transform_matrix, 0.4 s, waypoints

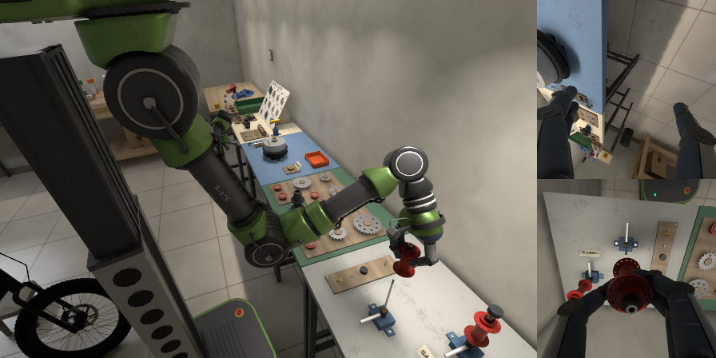R 504 -417 1091, 0 1 -100, 0 100 1, 17, tips 0 -17 145, 12 17 146, -12 17 146. L 377 610 955, 33 34 -88, -94 6 -33, 126, tips 0 75 145, 12 -74 147, -12 -74 147. Camera 61 -650 1620, 33 76 -56, 89 -44 -8
right matrix: -1.000 0.005 -0.002 0.504 0.005 1.000 0.005 -0.417 0.002 0.005 -1.000 1.091; gripper: 0.017; thumb: 0.000 -0.017 0.145; index: 0.012 0.017 0.146; middle: -0.012 0.017 0.146
left matrix: 0.061 -0.941 0.332 0.377 -0.937 0.061 0.343 0.610 -0.344 -0.332 -0.878 0.955; gripper: 0.126; thumb: 0.000 0.075 0.145; index: 0.012 -0.074 0.147; middle: -0.012 -0.074 0.147

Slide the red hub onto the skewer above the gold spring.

right matrix: -1.000 0.001 0.002 0.480 0.001 0.999 0.036 -0.419 -0.002 0.036 -0.999 1.090; gripper: 0.002; thumb: 0.000 -0.005 0.140; index: 0.012 0.007 0.143; middle: -0.012 0.007 0.143
left matrix: 0.061 -0.941 0.333 0.377 -0.937 0.061 0.344 0.610 -0.344 -0.333 -0.878 0.955
